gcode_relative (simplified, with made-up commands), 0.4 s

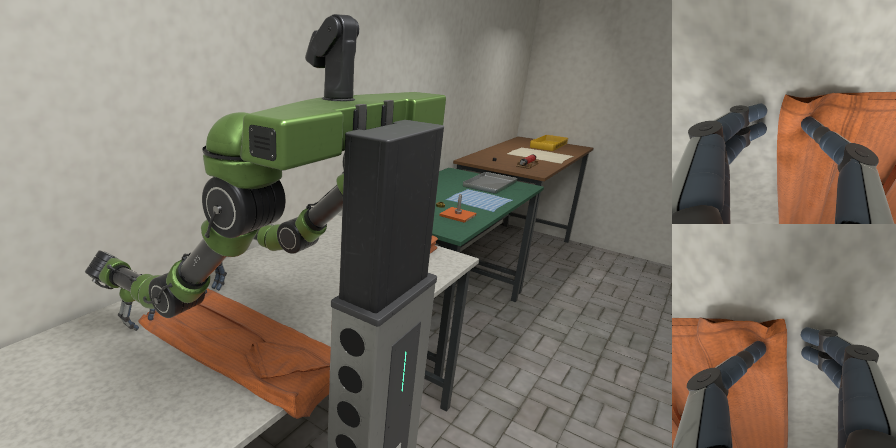R 674 -134 819, 1 9 -100, 11 -99 -9, 38, tips 0 -29 145, 12 27 147, -12 27 147. L 668 137 819, 1 -9 -100, -8 -99 9, 37, tips 0 28 146, 12 -27 147, -12 -26 147. Base. Camera -589 820 1670, 56 -74 -36, -79 -61 3

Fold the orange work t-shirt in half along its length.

T1 G91 G1 X-0.7 Y1.0 Z-0.4 A0.0 B0.0 C0.0 S17.7
T1 M100 (thumb) 0.0 13.1 -3.0
T1 M100 (index) 0.0 -12.7 -3.3
T1 M100 (middle) 0.0 -11.7 -2.6
T2 G91 G1 X-0.4 Y-1.5 Z-1.8 A0.0 B0.0 C0.0 S21.9
T2 M100 (thumb) 0.0 -10.4 -3.2
T2 M100 (index) 0.0 7.1 -2.0
T2 M100 (middle) 0.0 7.6 -2.6
